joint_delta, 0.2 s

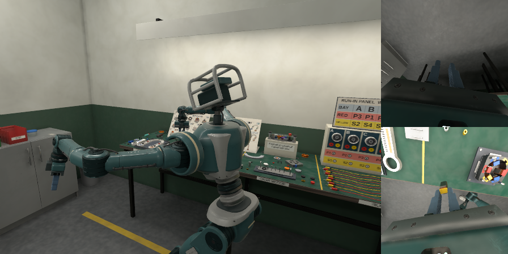R joints 113 38 -121 65 -67 83 73, 578 -320 162, 2 0 -100, -80 -60 -1, 17. L joints 97 70 -94 72 -103 87 -105, 495 578 129, 10 24 -96, -96 29 -3, 22. Torso joints 329. Base. Camera -512 789 611, 65 -72 -23, -74 -67 2

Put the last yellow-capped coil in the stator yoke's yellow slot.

R507530505535485504412491 B500500500
